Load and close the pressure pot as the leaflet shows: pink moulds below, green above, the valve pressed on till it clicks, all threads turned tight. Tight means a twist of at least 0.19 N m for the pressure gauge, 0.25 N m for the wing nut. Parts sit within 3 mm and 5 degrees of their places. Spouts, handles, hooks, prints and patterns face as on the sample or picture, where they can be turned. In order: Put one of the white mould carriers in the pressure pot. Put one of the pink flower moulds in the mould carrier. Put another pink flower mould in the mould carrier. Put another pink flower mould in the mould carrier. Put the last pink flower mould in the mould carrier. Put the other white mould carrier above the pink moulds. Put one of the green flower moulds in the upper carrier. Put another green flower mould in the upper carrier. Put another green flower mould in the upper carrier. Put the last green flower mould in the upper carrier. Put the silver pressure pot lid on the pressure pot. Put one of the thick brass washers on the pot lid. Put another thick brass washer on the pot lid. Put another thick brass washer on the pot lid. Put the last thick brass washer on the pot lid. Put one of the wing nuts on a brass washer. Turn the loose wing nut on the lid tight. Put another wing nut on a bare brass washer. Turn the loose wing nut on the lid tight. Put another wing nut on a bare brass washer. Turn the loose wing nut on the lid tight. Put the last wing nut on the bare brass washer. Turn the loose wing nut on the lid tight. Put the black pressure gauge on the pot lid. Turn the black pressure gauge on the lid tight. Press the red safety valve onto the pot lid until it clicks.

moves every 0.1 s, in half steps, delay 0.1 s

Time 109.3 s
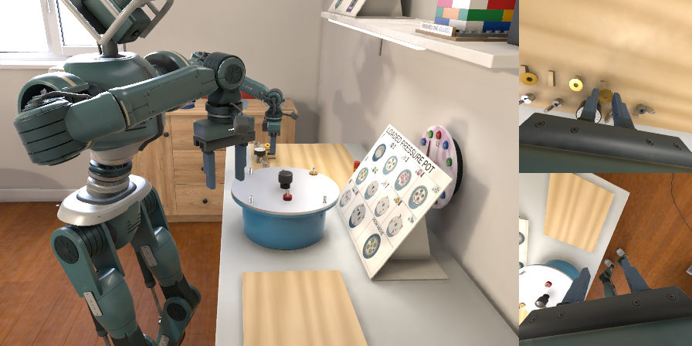C523 R483585441500600501422500438058e421547401 L514643649500600500503500400025e444562653

L517456404e522506495
L520466392e536504492
L520472387
L519474386
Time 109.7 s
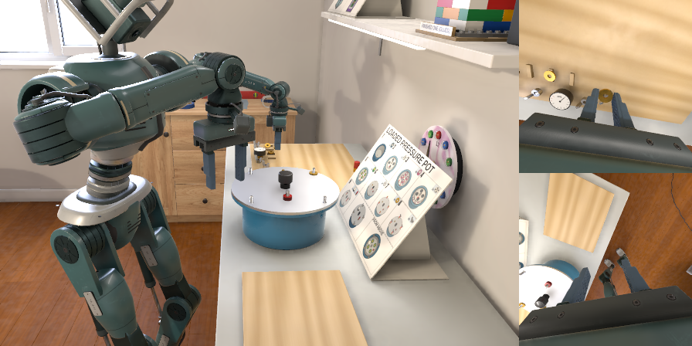C523 R483585441500600501422500438058e421547401 L518633629499600500503500400025e448562653

L518474388
L519474389
L519472389
L519472389
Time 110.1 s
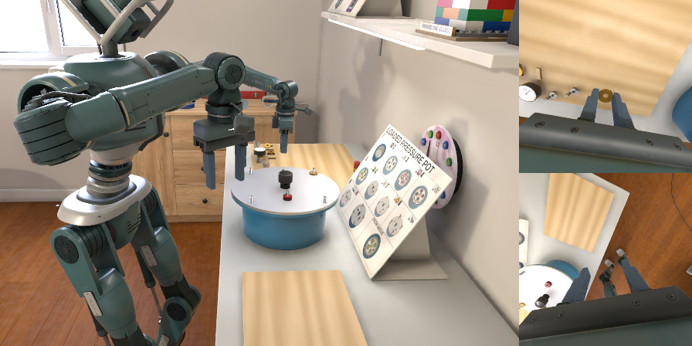C523 R483585441500600501422500438058e421547401 L522628605499600500503500400025e460562649

L518472388
Re500500500 L519474389e576488449
L519474389
L521472390
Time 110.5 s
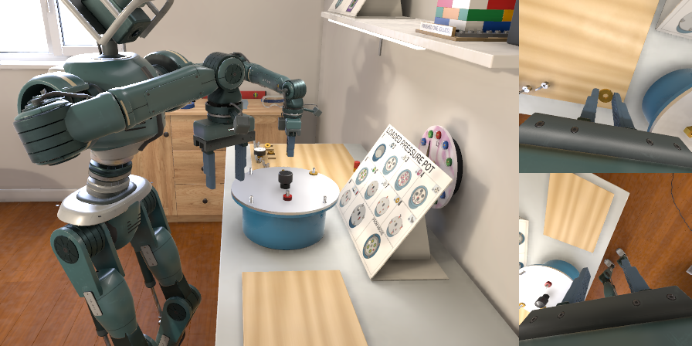C523 R483584441500600501422500438058e421547401 L526622582499600500503500400025e476561640

L518472388
L519472389
L519474389499500497500
L520476387
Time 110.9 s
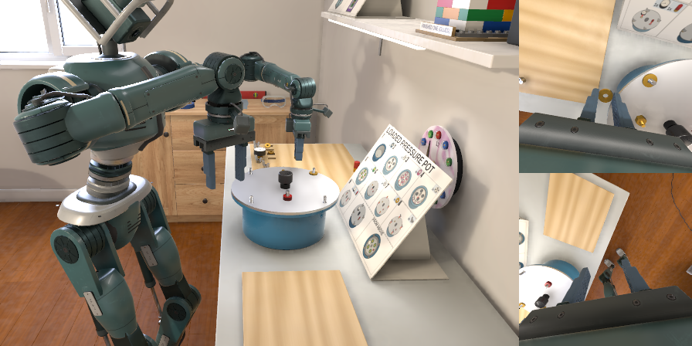C523 R483585441500600501422500438058e421547401 L531616558499600500503500400025e492558625

L520476387e551482402
L519476389e543480399
L518478388
L518480388
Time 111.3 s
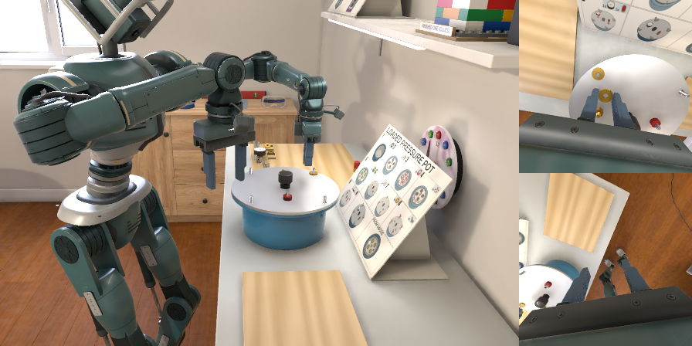C523 R483585441500600501422500438058e421547401 L535611534499600500503500400025e503555605

L519482386
L520482387
L519482389
L518484402
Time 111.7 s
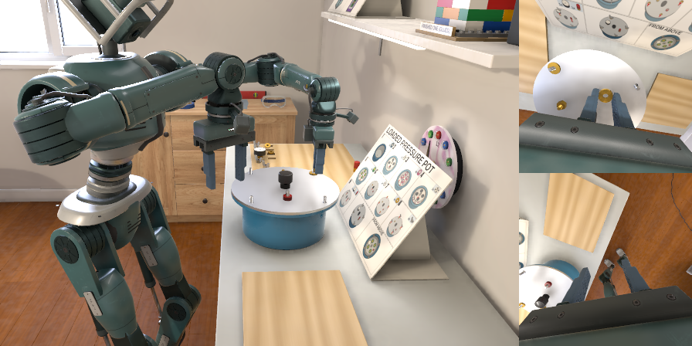C523 R483585441500600501422500438058e421547401 L539607510499600500503500400025e508553581

L513490420499500497500
L511504450
L506516475
hold
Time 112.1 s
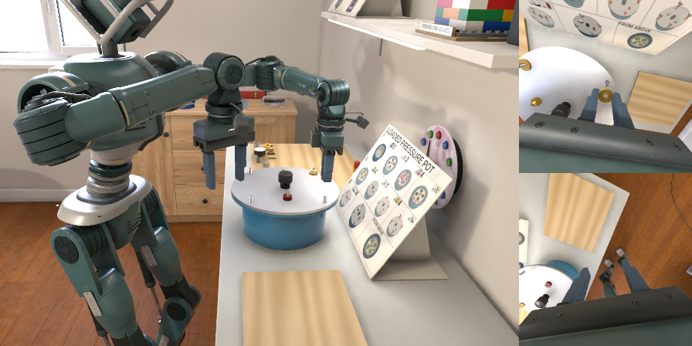C523 R483585441500600501422500438058e421547401 L542606495499600500503500400025e506553562

L500506500
hold
L500500500
L502502501
L502510501
